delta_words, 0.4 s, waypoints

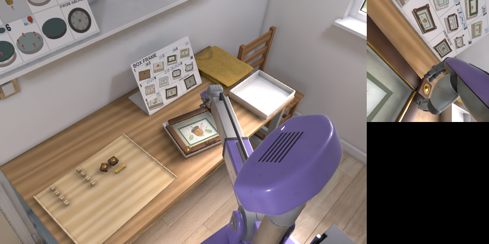R 224 1330 1372, 33 93 12, -50 7 86, 46, tips 15 17 122, 24 78 123, 7 78 123, -8 31 78, -18 32 70. Base. Camera 1390, 5 73 68, 100 -6 0

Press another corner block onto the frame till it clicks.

R right 2 up 18 near 4 tipnear 1 tipleft 3 open 1t500500500i500501500m500500500r500500500l500500500 B500501500
